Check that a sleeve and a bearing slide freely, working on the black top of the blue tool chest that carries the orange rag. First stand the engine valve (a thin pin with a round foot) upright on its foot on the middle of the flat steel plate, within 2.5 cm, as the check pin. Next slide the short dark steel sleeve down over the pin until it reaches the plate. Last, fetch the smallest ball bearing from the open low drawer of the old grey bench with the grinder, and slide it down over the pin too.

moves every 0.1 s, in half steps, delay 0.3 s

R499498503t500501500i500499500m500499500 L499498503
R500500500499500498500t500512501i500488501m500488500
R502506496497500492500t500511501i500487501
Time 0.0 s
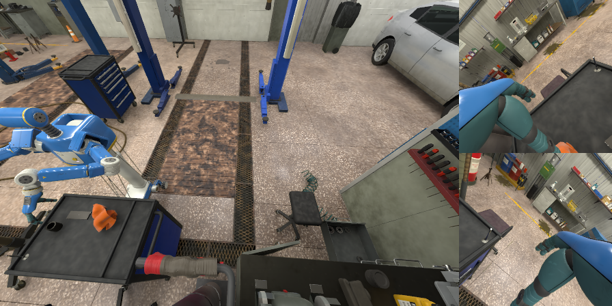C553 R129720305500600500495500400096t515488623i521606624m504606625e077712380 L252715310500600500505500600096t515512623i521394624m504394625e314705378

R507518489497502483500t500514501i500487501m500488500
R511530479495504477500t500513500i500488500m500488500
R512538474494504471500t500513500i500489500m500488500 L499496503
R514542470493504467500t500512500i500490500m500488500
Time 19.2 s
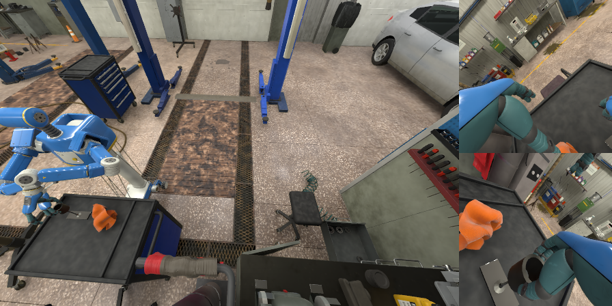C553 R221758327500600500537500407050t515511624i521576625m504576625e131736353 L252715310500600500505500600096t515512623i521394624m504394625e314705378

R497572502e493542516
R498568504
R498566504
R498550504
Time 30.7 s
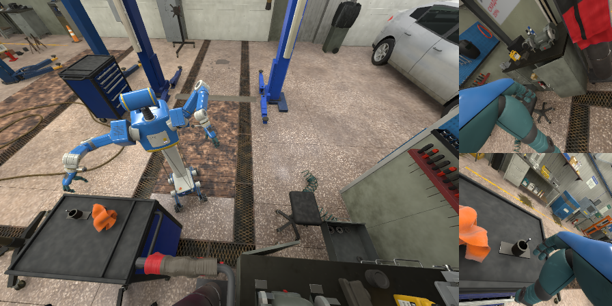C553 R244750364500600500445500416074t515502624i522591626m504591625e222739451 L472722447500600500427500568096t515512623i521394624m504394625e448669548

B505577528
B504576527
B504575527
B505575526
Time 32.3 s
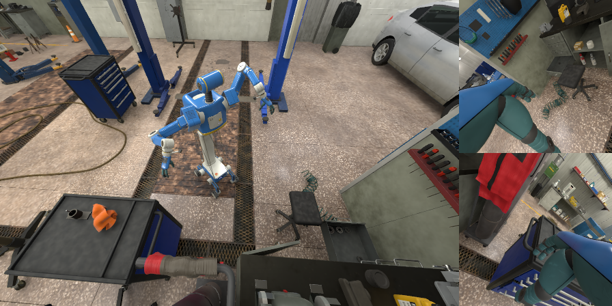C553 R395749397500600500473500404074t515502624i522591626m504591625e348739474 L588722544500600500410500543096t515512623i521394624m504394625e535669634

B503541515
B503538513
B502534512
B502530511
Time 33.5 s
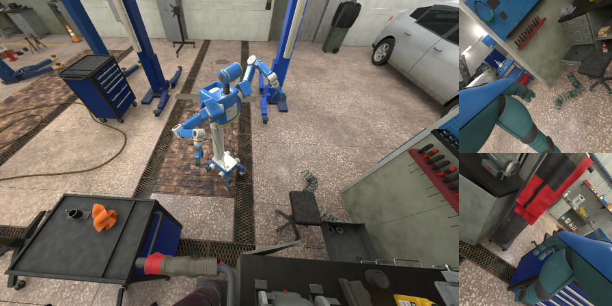C553 R446749420500600499483499401074t515502624i522591626m504591625e391739491 L622722587500600500406500533096t515512623i521394624m504394625e560669670

B506506503
B510509504
B514512506
B517515508
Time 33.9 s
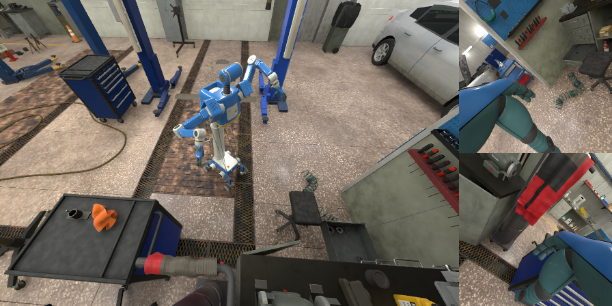C553 R447749420500600500484500401074t515502624i522591626m504591625e393739491 L623722588500600500406500533096t515512623i521394624m504394625e561669671

B521518509
B524520511
B528523513
B531527514
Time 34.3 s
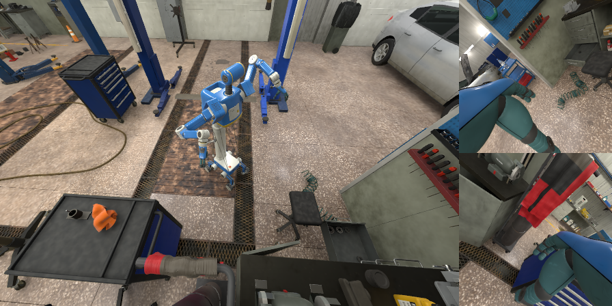C553 R456750419500600500485500401074t515502624i522591626m504591625e402739489 L629721590501600500405500531096t515512623i521394624m504394625e566669672

B534529515
B536532517
B539534518
B542537519
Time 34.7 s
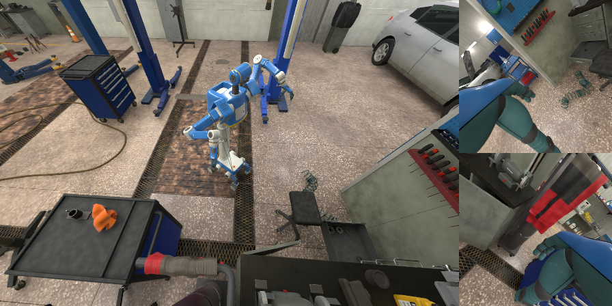C553 R478750418500600500489500401074t515502624i522591626m504591625e420739486 L644721595500600500404500528096t515512623i521394624m504394625e578669675

B544539520
B546540521
B549543522
B550544523
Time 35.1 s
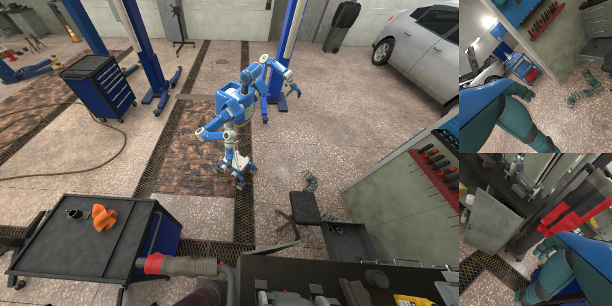C553 R508750417500600500494500400074t515502624i522591626m504591625e447739482 L665721603500600500403500523096t515512623i521394624m504394625e595669679

B552546524
B553546524
B555548525
B556550526
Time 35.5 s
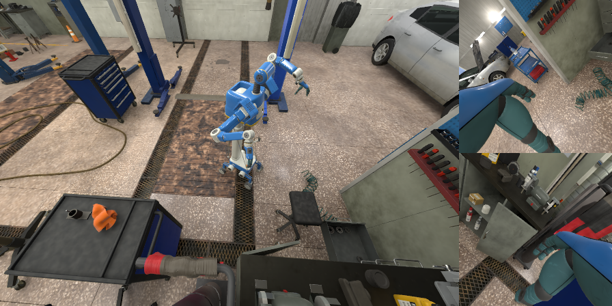C553 R546750419500600500501500400074t515502624i522591626m504591625e481739480 L691721615500600500401500516096t515512623i521394624m504394625e616669686

B556551526
B557551526
B558551527
B559551527
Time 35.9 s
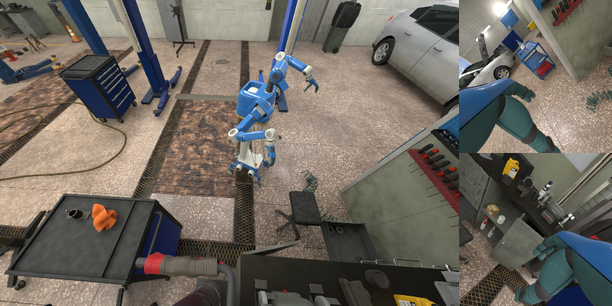C553 R589750424500600500508500400074t515502624i522591626m504591625e519739480 L718721630500600500400500509096t515512623i521394624m504394625e638669695

B557550526
B557551526
B557552527
B557551526
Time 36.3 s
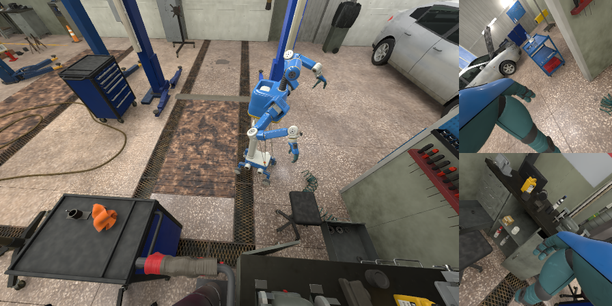C553 R634750433500600500516500401074t515502624i522591626m504591625e560739483 L747722648500600500400500501096t515512623i521394624m504394625e662669707

B555549525
B554547525
B553547525
B551545523
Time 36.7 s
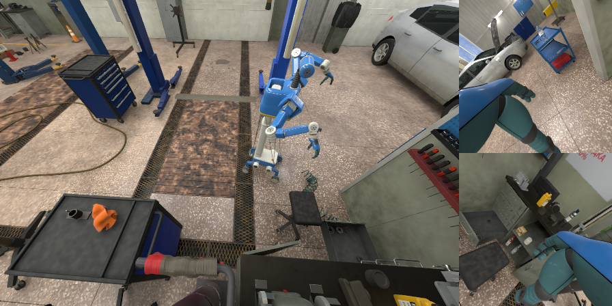C553 R677750445500600500523500403074t515502624i522591626m504591625e600739490 L773721668500600500400500493096t515512623i521394624m504394625e684669721

B549543523
B548542522
B546540521
B543538520
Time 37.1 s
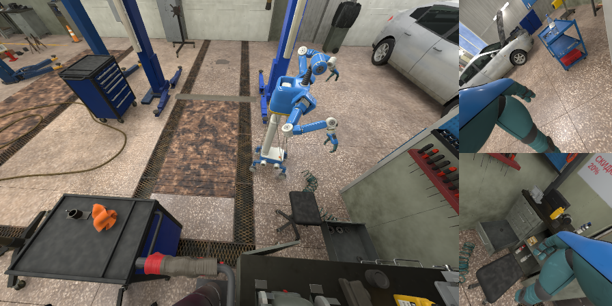C553 R713750458500600500530500404074t515502624i522591626m504591625e636739498 L795722687500600500401500487096t515512623i521394624m504394625e703669735

B541535519
B538533517
B535531516
B532528515
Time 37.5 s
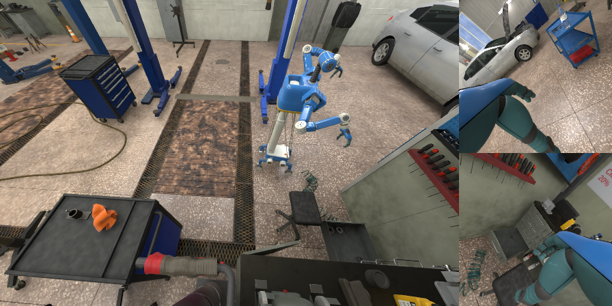C553 R751750475500600500536500407074t515502624i522591626m504591625e667739508 L816722709500600500402500480096t515512623i521394624m504394625e720669748

B529525513
B527523512
B523520510
B520517509
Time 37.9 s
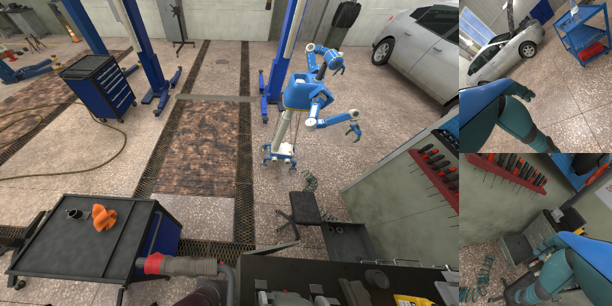C553 R776749488500600499541500409074t515502624i522591626m504591625e691739517 L830722725500600500403500475096t515512623i521394624m504394625e731669759

B515513507
B512511506
B509508504
B506505503
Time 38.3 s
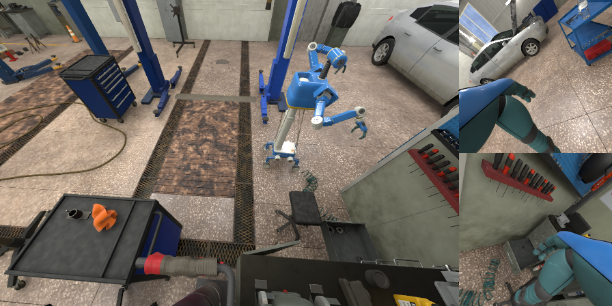C553 R792749497500600499544500410074t515502624i522591626m504591625e706739523 L838722736500600500404500472096t515512623i521394624m504394625e739669767

hold
hold
hold
hold
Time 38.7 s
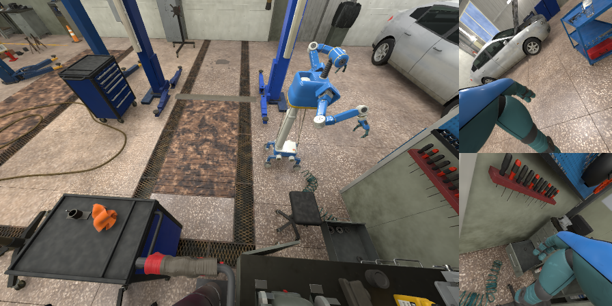C553 R799749501500600499545499411074t515502624i522591626m504591625e712739526 L841722740500600500404500471096t515512623i521394624m504394625e742669770

hold
hold
hold
B501500500
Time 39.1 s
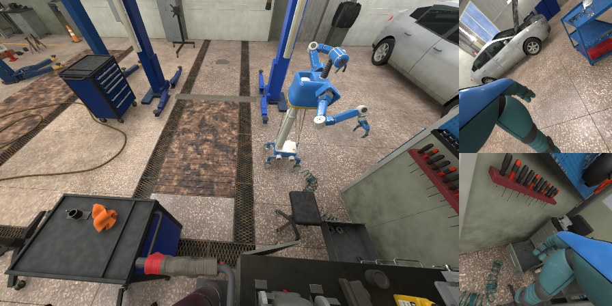C553 R798750501500600500545500411074t515502624i522591626m504591625e713739526 L841722740500600500404500471096t515512623i521394624m504394625e742669770

B508502500
B519505500
B531508500
B542511500
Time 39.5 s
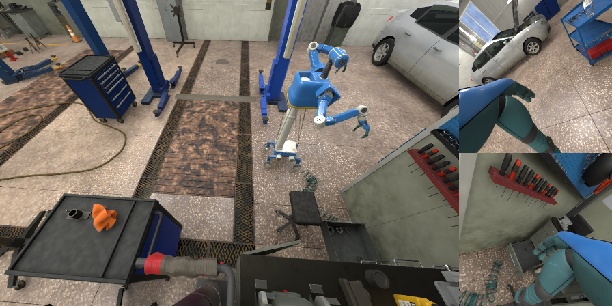C553 R799750501500600500545500411074t515502624i522591626m504591625e713739526 L841722740500600500404500471096t515512623i521394624m504394625e742669770

B551513500
B558515500
B562516500
B565517500
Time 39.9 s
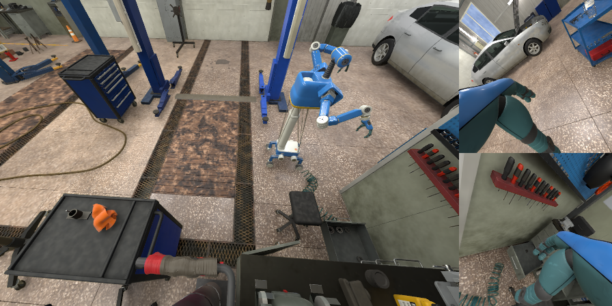C553 R808749502501600500545499411074t515502624i522591626m504591625e725739528 L851721741501600500404501471096t515512623i521394624m504394625e754669772

B564516500
B562516500
B557515500
B549513500
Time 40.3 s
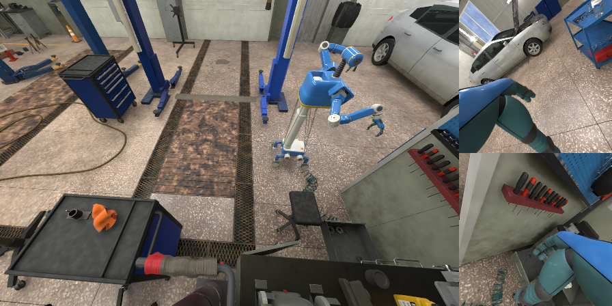C553 R837749507500600500545500411074t515502624i522591626m504591625e751739532 L880722746500600500404500471096t515512623i521394624m504394625e780669776

B540510500
B530507500
B518504500
B507501499
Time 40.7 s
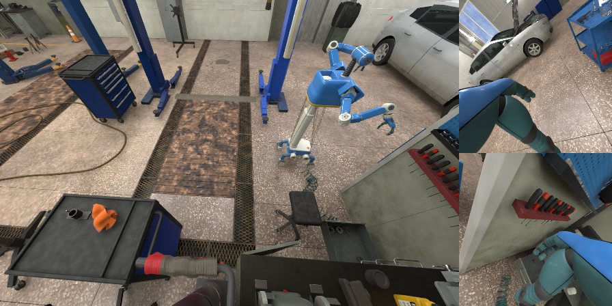C553 R863750510500600500545500411074t515502624i522591626m504591625e776739535 L906722750500600500404500471096t515512623i521394624m504394625e805669780

B504494498
B508485496
B515475493
B521467491
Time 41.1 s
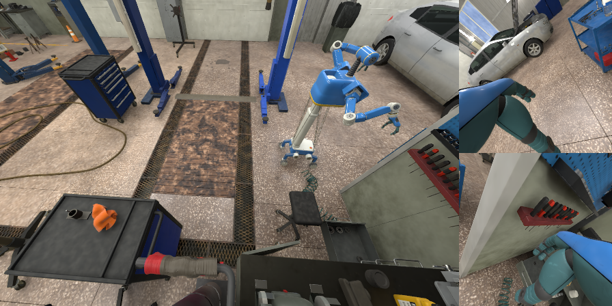C553 R872749512500600499545500411074t515502624i522591626m504591625e785739537 L915722751500600500404500471096t515512623i521394624m504394625e814669781

B527459488
B531452486
B533448485
B535444485
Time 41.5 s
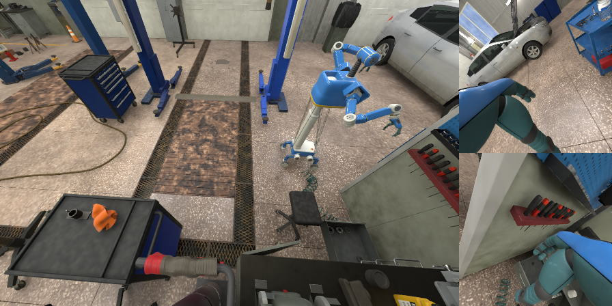C553 R871748503501600499543499410074t515502624i522591626m504591625e787739527 L918722741501600499404500473096t515512623i521394624m504394625e821669771

B536443484
B537441483
B536443484
B534447485
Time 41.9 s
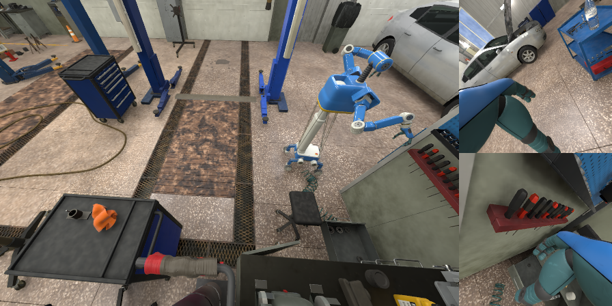C553 R877750474500600500539500408074t515502624i522591626m504591625e792739505 L934722710500600500403500477096t515512623i521394624m504394625e837669747

B531452486
B527457487
B522464490
B517473492
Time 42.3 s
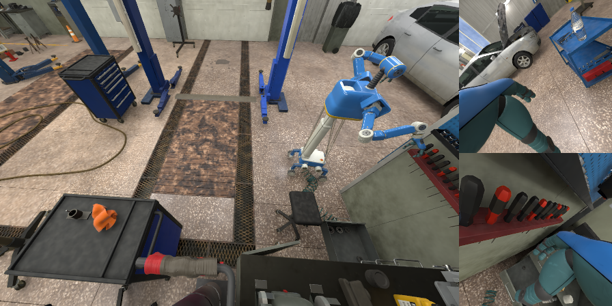C553 R880750445500600500535500406074t515502624i522591626m504591625e797739480 L948722678500600500402500481096t515512623i521394624m504394625e853669720

B511483495
B505492498
B501494500
B498487500
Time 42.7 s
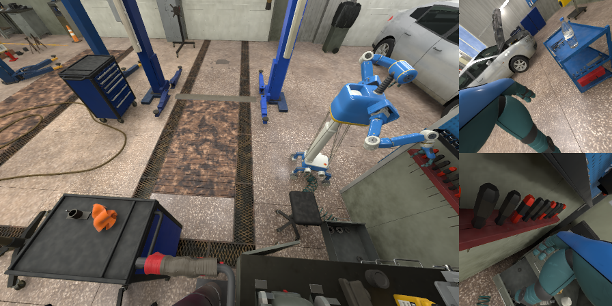C553 R881750427500600500532500405074t515502624i522591626m504591625e799739464 L956722657500600501401500484096t515512623i521394624m504394625e862669701

B496475500
B494463500
B493454500
B492445500
